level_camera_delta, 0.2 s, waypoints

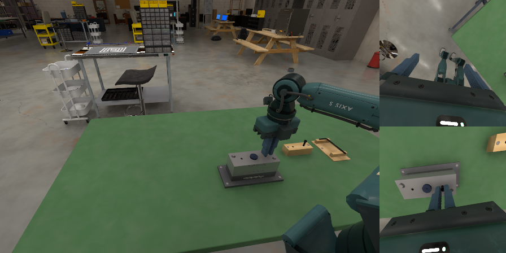R 244 376 418, -1 100 0, 97 1 26, 9. L -428 160 69, 1 100 -1, 73 0 68, 110. Base. Head -31 34. Camera 1359, 0 56 83, 100 0 0

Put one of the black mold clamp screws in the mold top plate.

R500506500500500500491 B500500500
